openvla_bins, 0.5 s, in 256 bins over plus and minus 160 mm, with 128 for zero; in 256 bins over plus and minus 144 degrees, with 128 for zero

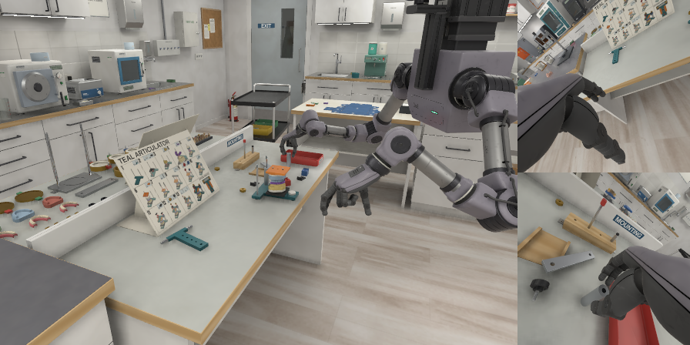R 154 -98 1786, -2 92 38, -78 -25 58, 38, tips 15 20 125, 23 73 125, 5 73 126, -11 40 66, -27 38 60. L 234 100 925, 0 93 37, 100 4 -8, 96, tips 15 10 124, 26 -103 125, 5 -104 125, -11 -40 66, -27 -37 59. Base. Camera 650, 0 -93 -37

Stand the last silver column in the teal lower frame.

128 128 128 128 128 128 24 128 138 128 127 117 128 128 117 127 128 128 128 128 128 128 128 128 128 128 128 128 255 128 128 128 128 128 128 128 128 128 128 128 128 128 128 128 128 128 128
